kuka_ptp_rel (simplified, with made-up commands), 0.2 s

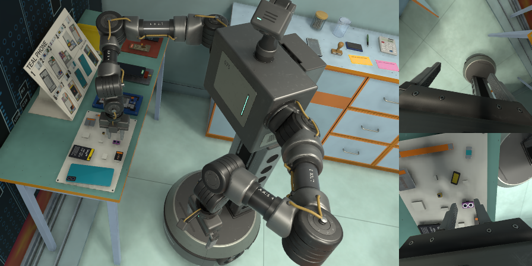R joints 85 30 -107 104 -72 -9 102, 480 -218 843, 0 -1 -100, -88 48 0, 39. L joints 115 53 -106 131 -84 14 166, 408 336 1039, 0 0 -100, 0 -100 0, 110. Torso joints 757. Base. Camera 738 651 2011, -39 -50 -77, -88 46 15

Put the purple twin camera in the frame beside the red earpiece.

R: PTP_REL {A1 -0.33, A2 -1.41, A3 -0.37, A4 -0.87, A5 0.55, A6 -0.09, A7 3.83}
L: PTP_REL {A1 -0.45, A2 0.05, A3 -0.19, A4 -0.10, A5 0.22, A6 -0.53, A7 -0.13}
SET_torso({t1 3.1})
